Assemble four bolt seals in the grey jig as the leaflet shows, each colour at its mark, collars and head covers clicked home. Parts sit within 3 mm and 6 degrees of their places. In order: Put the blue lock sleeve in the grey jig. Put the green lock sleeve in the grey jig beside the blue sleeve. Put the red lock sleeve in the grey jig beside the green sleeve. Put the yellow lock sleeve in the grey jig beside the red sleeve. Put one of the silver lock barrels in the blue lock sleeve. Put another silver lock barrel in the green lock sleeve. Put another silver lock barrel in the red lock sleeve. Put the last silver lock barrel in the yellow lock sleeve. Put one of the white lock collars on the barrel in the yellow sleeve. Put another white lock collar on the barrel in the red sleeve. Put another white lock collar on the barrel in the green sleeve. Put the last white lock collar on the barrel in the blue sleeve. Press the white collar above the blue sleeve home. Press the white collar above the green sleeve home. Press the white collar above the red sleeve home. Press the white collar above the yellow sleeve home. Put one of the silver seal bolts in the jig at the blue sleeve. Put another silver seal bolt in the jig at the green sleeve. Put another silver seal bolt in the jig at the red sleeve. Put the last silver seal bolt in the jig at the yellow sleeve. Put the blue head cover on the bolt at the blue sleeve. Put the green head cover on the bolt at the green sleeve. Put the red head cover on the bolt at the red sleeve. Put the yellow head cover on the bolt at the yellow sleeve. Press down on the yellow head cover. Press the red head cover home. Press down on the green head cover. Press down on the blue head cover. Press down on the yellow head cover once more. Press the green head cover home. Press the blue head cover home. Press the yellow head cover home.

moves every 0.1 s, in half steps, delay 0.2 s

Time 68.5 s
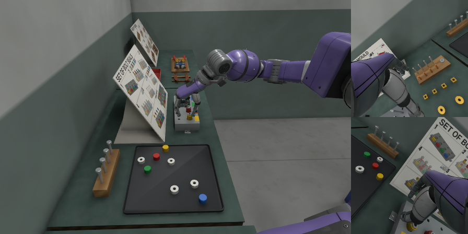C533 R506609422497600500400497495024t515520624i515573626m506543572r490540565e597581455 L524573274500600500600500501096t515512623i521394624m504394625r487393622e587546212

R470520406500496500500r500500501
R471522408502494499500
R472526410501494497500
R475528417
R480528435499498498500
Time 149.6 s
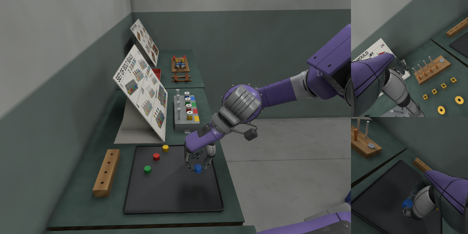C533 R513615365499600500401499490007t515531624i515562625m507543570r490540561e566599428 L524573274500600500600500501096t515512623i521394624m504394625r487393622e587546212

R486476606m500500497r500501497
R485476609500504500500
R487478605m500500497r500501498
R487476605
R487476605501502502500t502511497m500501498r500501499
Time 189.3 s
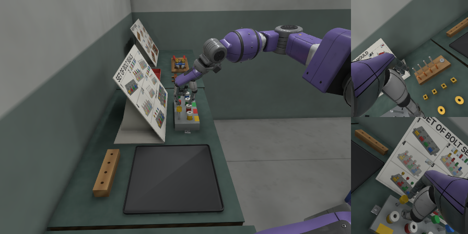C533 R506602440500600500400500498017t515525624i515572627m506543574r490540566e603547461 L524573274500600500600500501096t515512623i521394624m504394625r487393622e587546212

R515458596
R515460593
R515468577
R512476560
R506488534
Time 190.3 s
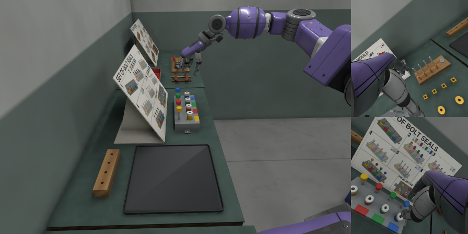C533 R513587474500600500400500497016t515525624i515569626m506543574r490540566e609537459 L524573274500600500600500501096t515512623i521394624m504394625r487393622e587546212

R492502456
R487514431
R485528416
R485536411
R484538410
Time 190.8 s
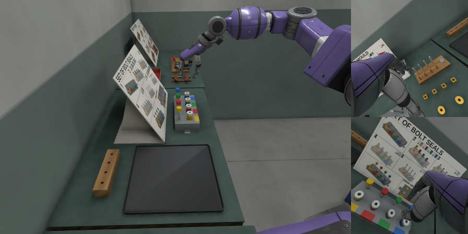C533 R511588465500600500400500498016t515525624i515569626m506543574r490540566e609535459 L524573274500600500600500501096t515512623i521394624m504394625r487393622e587546212

R486540413
R487542422500498500500
R490540443e479576508
R495534468
R497526483
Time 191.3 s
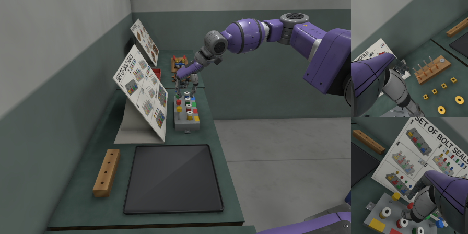C533 R507599441500600501400500497016t515525624i515569626m506543574r490540566e603542460 L524573274500600500600500501096t515512623i521394624m504394625r487393622e587546212

R499520494
R500520500
R501522502
R504530502
R506534503i500501500
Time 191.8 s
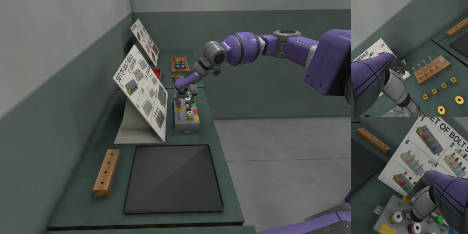C533 R506605436499600500400499497016t515525624i515568625m506543574r490540566e602554461 L524573274500600500600500501096t515512623i521394624m504394625r487393622e587546212

R509534504
Ri500504501
hold
Ri499505502
R509528504i499506502
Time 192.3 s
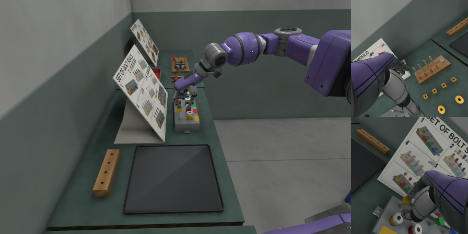C533 R505606436496600500400496497014t515525624i516566624m506543574r490540566e602552461 L524573274500600500600500501096t515512623i521394624m504394625r487393622e587546212

R508504505
R506480510i499507502
R510464541
R516456574i500499500e524404493
R516452595i500497499
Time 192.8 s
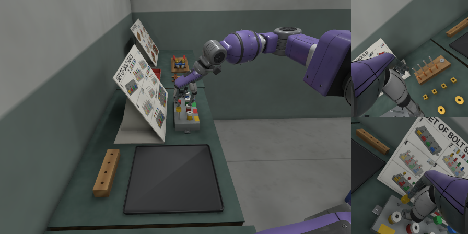C533 R506603437500600500400500496018t515525624i515572626m506543574r490540566e602551461 L524573274500600500600500501096t515512623i521394624m504394625r487393622e587546212

R516458598i500497499
R515458600i500498500
R514462591
R513466578
R512474560
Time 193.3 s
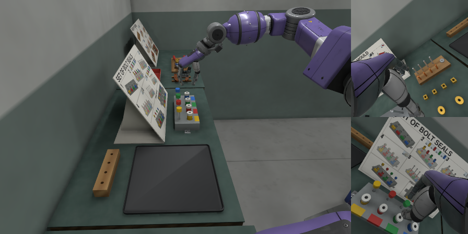C533 R511591463500600500400500497016t515525624i515570626m506543574r490540566e608536459 L524573274500600500600500501096t515512623i521394624m504394625r487393622e587546212

R507486535
hold
R500500500
hold
R502498499t500497500i500502500
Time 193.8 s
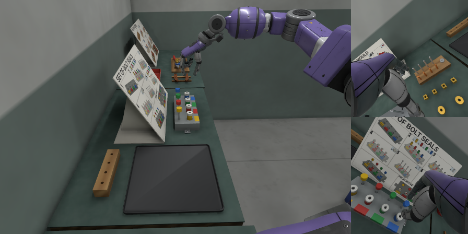C533 R513587474500600500400500497016t515525624i515569626m506543574r490540566e608537459 L524573274500600500600500501096t515512623i521394624m504394625r487393622e587546212

R514492501t500491500i500508500
R529486502t500490500i500509499
R540478502
R548476502i500503500
R542480501
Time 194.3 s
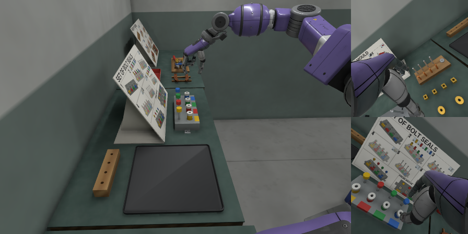C533 R517585474500600500400500497029t515517624i515577625m506543574r490540566e611534459 L524573274500600500600500501096t515512623i521394624m504394625r487393622e587546212

R529486502
R514492501
hold
hold
hold
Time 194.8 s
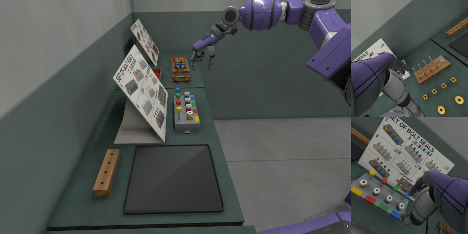C533 R525580474500600500400500497032t515515624i515579625m506543574r490540566e620527456 L524573274500600500600500501096t515512623i521394624m504394625r487393622e587546212

hold
hold
hold
hold
hold
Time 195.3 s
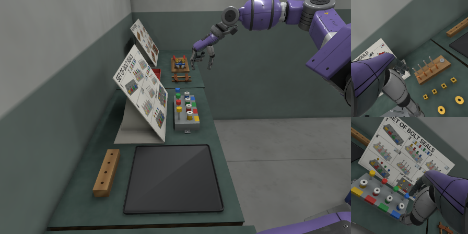C533 R525580474500600500400500497032t515515624i515579625m506543574r490540566e620527456 L524573274500600500600500501096t515512623i521394624m504394625r487393622e587546212

hold
hold
hold
hold
hold
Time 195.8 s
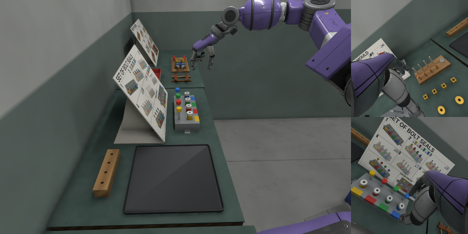C533 R525580474500600500400500497032t515515624i515579625m506543574r490540566e620527456 L524573274500600500600500501096t515512623i521394624m504394625r487393622e587546212

done
